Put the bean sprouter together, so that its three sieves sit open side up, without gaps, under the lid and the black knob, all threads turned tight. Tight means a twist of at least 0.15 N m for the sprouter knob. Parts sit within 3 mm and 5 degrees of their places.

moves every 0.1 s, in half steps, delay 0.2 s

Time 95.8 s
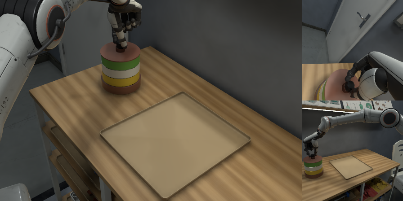C538 R471641520502600500505499600003t504547677i538579678m508563608r486558597l469557587e446562387

Rt511501500i493501499
Rt512502499i492500499
Rt512503499i492499499
Rt511504499i494497499
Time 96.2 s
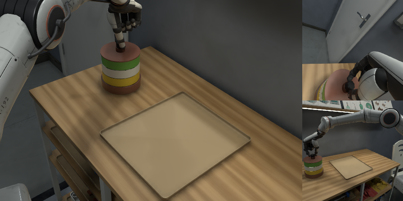C538 R472641520502600500505499600011t512542677i529585678m508563608r486558597l469557587e446562387

R497496497t507500500i496501500
Rt504498500i498503500
Rt502496500i499505500
Rt498497500i502504500
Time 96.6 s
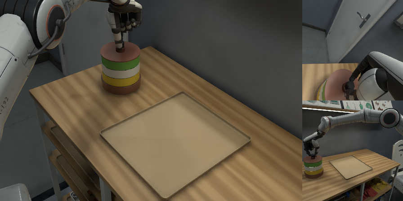C538 R471640520502600501505499600016t520539677i522588679m508563608r486558597l469557587e446562387

Rt491500500i509501500
Rt484505500i515496500
Rt483509500i516492500
Rt489509500i510491500
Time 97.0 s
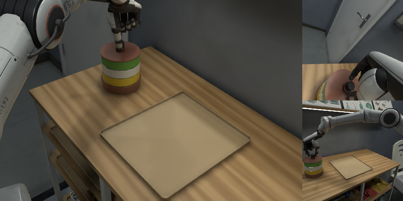C538 R471640520502600500505499600017t511538677i532590679m508563608r486558597l469557587e446562387

Rt497508499i502493499
Rt503507499i497493499
Rt505506499i496494499
Rt506504500i497497499
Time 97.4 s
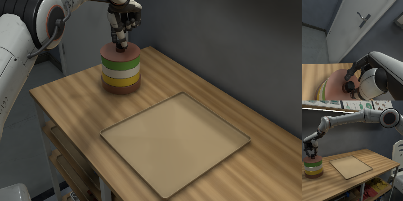C538 R471641520502600500505499600003t501548677i540579678m508563608r486558597l469557587e446562387

Rt506503500i497499499
Rt507501500i496500499
Rt509501499i495501499
Rt510500499i493501499
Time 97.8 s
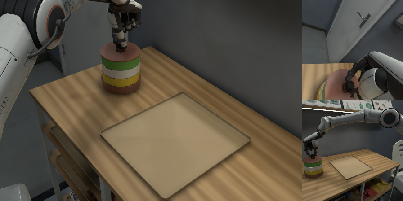C538 R472641520502600500505499600004t504546677i537580678m508563608r486558597l469557587e446562387

Rt511501499i492500499
Rt512502499i492499499
Rt511504499i493498499
Rt509505499
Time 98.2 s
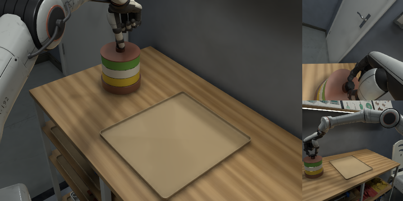C538 R472641520502600500505499600013t514541677i527586678m508563608r486558597l469557587e446562387

Rt505499500i497502500
Rt503496500i499504500
Rt501496500i500504500
Rt494498500i506503500
